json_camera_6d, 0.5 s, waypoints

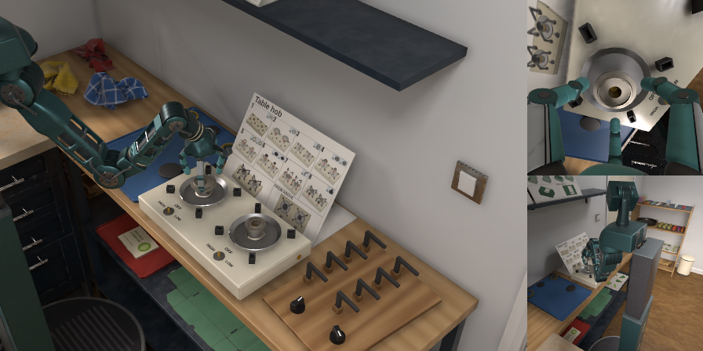R -178 1 1922, 0 78 63, -86 32 -40, 87, tips 0 -52 153, 44 26 152, -45 26 153. Base. Camera 1343, 0 -78 -63
{"arm": {"position": [-0.178, 0.001, 1.922], "rotation": [0.514, 0.538, -0.667, -0.857, 0.324, -0.400], "gripper": 0.087, "thumb": [0.000, -0.052, 0.153], "index": [0.044, 0.026, 0.152], "middle": [-0.045, 0.026, 0.153]}, "base": [0.000, 0.000, 0.000]}

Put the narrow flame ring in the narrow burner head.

{"arm": {"position": [-0.212, -0.048, 1.964], "rotation": [0.660, 0.471, -0.585, -0.751, 0.417, -0.512], "gripper": 0.072, "thumb": [0.000, -0.043, 0.153], "index": [0.038, 0.022, 0.152], "middle": [-0.039, 0.022, 0.153]}, "base": [0.000, 0.000, 0.000]}
